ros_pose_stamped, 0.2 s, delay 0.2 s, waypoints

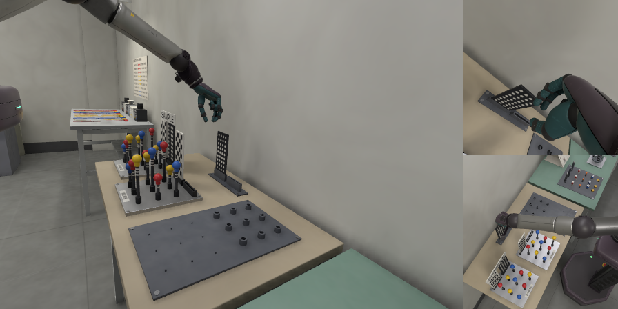R 669 332 1083, 4 -22 -97, 99 15 1, 21, tips 15 29 124, 24 64 125, 6 65 125, -10 40 66, -21 39 59. Base. Camera 369 -553 1208, 40 87 -27, 91 -40 8
pose: {position: {x: 0.6693, y: 0.3318, z: 1.0834}, orientation: {x: 0.647, y: 0.753, z: -0.072, w: 0.089}}
gripper: {position: 0.0207}
thumb: {thumb_x: 0.0152, thumb_y: 0.0288, thumb_z: 0.1243}
index: {index_x: 0.0235, index_y: 0.0642, index_z: 0.1252}
middle: {middle_x: 0.0061, middle_y: 0.0648, middle_z: 0.1249}
ring: {ring_x: -0.0097, ring_y: 0.0404, ring_z: 0.0657}
little: {little_x: -0.0213, little_y: 0.0392, little_z: 0.0592}
base: {forward: 0.0000, left: 0.0000, turn_left: 0.000}

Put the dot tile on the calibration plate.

pose: {position: {x: 0.7311, y: 0.3344, z: 1.0544}, orientation: {x: 0.645, y: 0.755, z: -0.076, w: 0.091}}
gripper: {position: 0.0209}
thumb: {thumb_x: 0.0153, thumb_y: 0.0289, thumb_z: 0.1237}
index: {index_x: 0.0233, index_y: 0.0645, index_z: 0.1252}
middle: {middle_x: 0.0060, middle_y: 0.0647, middle_z: 0.1249}
ring: {ring_x: -0.0098, ring_y: 0.0402, ring_z: 0.0651}
little: {little_x: -0.0206, little_y: 0.0387, little_z: 0.0592}
base: {forward: -0.0001, left: -0.0002, turn_left: 0.000}
